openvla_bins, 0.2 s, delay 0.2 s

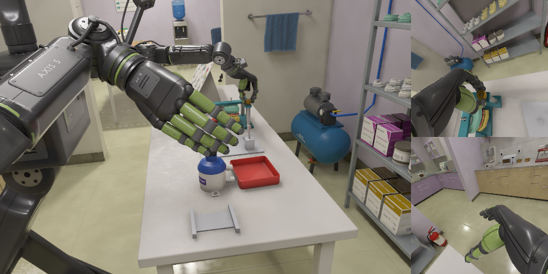R 18 -28 474, 74 45 50, 36 36 -86, 96, tips 15 -12 123, 21 106 124, 4 106 125, -13 107 122, -28 104 102. L 171 -148 1225, 9 91 40, -84 28 -45, 17, tips 13 -28 124, 25 -59 126, 9 -62 126, -10 -42 61, -21 -41 56. Base. Camera 497, -6 -91 -41

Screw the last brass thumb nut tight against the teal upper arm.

128 128 128 128 128 128 255 128 128 128 128 128 128 128 128 128 128 128 128 128 128 128 128 128 128 128 128 128 49 126 144 132 134 121 130 131 120 130 128 128 128 128 128 128 128 128 128
